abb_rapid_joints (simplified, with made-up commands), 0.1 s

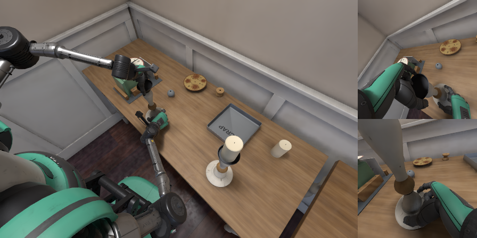R joints 27 19 -60 84 -16 -39 118, 517 51 27, 30 66 -69, 92 -40 2, 53, tips 25 2 125, 20 96 125, 6 45 64, -10 42 57, -21 41 52. L joints 105 24 -107 98 63 -85 105, 527 62 259, 0 1 -100, -87 -49 -1, 51, tips 15 -1 124, 15 -91 125, 7 -43 74, -9 -40 66, -21 -39 60. Torso joints 330. Base. Camera 174 -375 794, 42 33 -84, 51 -86 -8
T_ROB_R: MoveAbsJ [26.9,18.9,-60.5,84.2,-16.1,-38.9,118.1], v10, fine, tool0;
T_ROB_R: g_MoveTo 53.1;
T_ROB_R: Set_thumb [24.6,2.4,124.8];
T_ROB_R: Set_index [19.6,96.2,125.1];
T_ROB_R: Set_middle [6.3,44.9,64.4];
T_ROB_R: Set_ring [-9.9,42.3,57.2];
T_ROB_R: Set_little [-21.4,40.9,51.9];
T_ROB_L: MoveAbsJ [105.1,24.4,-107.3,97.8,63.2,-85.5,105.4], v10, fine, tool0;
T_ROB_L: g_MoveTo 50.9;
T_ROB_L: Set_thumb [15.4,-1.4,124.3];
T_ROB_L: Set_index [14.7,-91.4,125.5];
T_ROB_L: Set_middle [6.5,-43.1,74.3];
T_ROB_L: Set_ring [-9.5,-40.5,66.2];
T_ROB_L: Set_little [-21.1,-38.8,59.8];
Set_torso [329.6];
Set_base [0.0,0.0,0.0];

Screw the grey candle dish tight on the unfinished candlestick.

T_ROB_R: MoveAbsJ [27.3,18.2,-61.1,82.1,-14.7,-38.9,117.5], v150, fine, tool0;
T_ROB_R: g_MoveTo 37.9;
T_ROB_R: Set_thumb [15.6,14.5,124.7];
T_ROB_R: Set_index [15.6,79.2,126.1];
T_ROB_R: Set_middle [6.3,44.3,64.7];
T_ROB_R: Set_ring [-9.9,42.9,57.2];
T_ROB_R: Set_little [-21.4,41.5,51.9];
T_ROB_L: MoveAbsJ [102.5,14.6,-105.3,84.3,70.2,-100.4,123.6], v600, fine, tool0;
T_ROB_L: g_MoveTo 51.5;
T_ROB_L: Set_thumb [15.7,-0.7,124.3];
T_ROB_L: Set_index [15.2,-90.9,125.4];
T_ROB_L: Set_middle [6.6,-43.1,74.4];
T_ROB_L: Set_ring [-9.5,-40.5,65.9];
T_ROB_L: Set_little [-20.9,-38.8,59.9];
Set_torso [328.0];
Set_base [0.0,0.2,0.0];
